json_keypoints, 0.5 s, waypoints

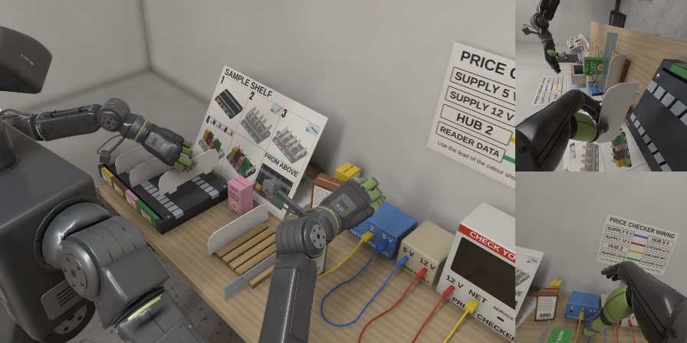R 482 -369 262, 64 26 -73, 76 -35 54, 96, tips 15 -12 123, 21 106 124, 4 106 125, -13 107 122, -28 104 102. L 482 80 154, 70 -16 -70, 21 98 -1, 0, tips 15 -41 124, 24 -54 125, 6 -53 125, -11 -43 56, -22 -42 51. Base. Camera -190 -676 887, 63 49 -61, 62 -79 0
{"right": {"points": [405.5, -400.9, 349.5, 437.6, -348.8, 231.1, 526.1, -389.8, 293.8], "thumb": [15.0, -12.0, 123.1], "index": [21.1, 105.7, 124.2], "middle": [4.0, 106.2, 125.3], "ring": [-12.5, 106.7, 121.6], "little": [-28.2, 104.4, 102.2]}, "left": {"points": [398.3, 99.3, 238.2, 484.2, 90.1, 154.3, 480.1, 70.5, 154.6], "thumb": [15.0, -40.6, 124.3], "index": [23.7, -54.2, 125.2], "middle": [5.8, -53.4, 125.0], "ring": [-10.6, -42.7, 56.1], "little": [-21.9, -41.6, 51.4]}, "base": [0.0, 0.0, 0.000]}

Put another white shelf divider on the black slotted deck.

{"right": {"points": [405.5, -400.3, 349.6, 437.7, -348.3, 231.1, 526.1, -389.4, 293.9], "thumb": [14.9, -11.9, 123.1], "ring": [-12.6, 106.7, 121.6]}, "left": {"points": [407.6, 185.7, 202.0, 493.1, 173.4, 118.0, 488.8, 153.8, 118.9], "thumb": [15.6, -54.1, 119.3], "index": [22.1, -48.1, 122.7], "middle": [5.6, -46.8, 122.1], "ring": [-10.8, -42.9, 55.7], "little": [-21.7, -41.6, 50.9]}}
